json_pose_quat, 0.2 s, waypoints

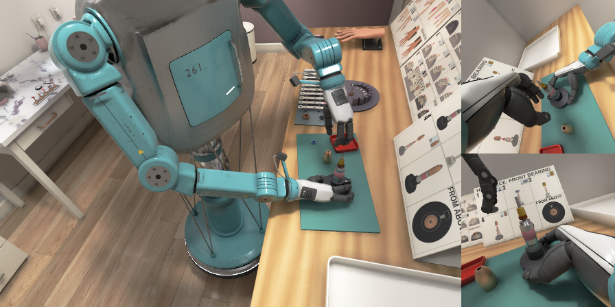R 439 127 21, 1 86 -51, 99 4 10, 67, tips 17 14 125, 22 91 128, 5 101 126. L 398 178 149, 1 1 -100, -90 44 0, 32, tips 15 -23 125, 24 -70 125, 6 -70 125. Base. Camera 663 -383 719, -56 42 -71, 70 70 -14
{"right": {"position": [0.439, 0.127, 0.021], "rotation": [0.325, -0.584, -0.645, -0.371], "gripper": 0.067, "thumb": [0.017, 0.014, 0.125], "index": [0.022, 0.091, 0.128], "middle": [0.005, 0.101, 0.126]}, "left": {"position": [0.398, 0.178, 0.149], "rotation": [0.004, -0.529, 0.849, 0.002], "gripper": 0.032, "thumb": [0.015, -0.023, 0.125], "index": [0.024, -0.070, 0.125], "middle": [0.006, -0.070, 0.125]}, "base": [0.000, 0.000, 0.000]}

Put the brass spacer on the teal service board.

{"right": {"position": [0.439, 0.126, 0.020], "rotation": [0.328, -0.586, -0.644, -0.366], "gripper": 0.053, "thumb": [0.020, 0.043, 0.118], "index": [0.018, 0.082, 0.128], "middle": [0.007, 0.079, 0.125]}, "left": {"position": [0.415, 0.162, 0.173], "rotation": [0.000, -0.394, 0.919, 0.000], "index": [0.024, -0.069, 0.125]}}
